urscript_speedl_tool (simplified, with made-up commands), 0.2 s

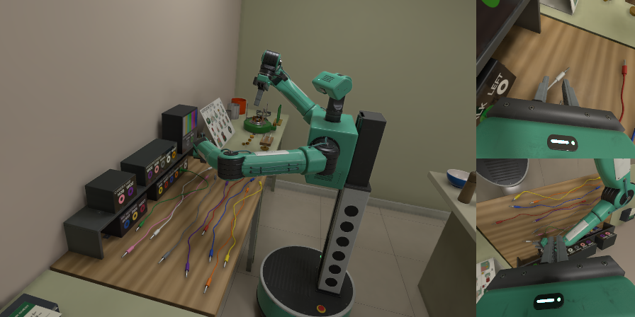R 114 332 1359, -23 93 -29, -24 -35 -91, 5. L -122 707 1489, 5 71 71, 100 0 -6, 28. Base. Camera 785, 3 42 91, 100 -8 0

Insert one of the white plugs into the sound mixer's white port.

right: speedl(in_tool([0.000, 0.000, 0.000, 0.00, 0.00, 0.00]), a=5)
right: rq_move(237)
left: speedl(in_tool([-0.024, 0.009, 0.034, -0.71, 0.01, 0.70]), a=5)
left: rq_move(190)
set_base([0.000, 0.000, 0.00])
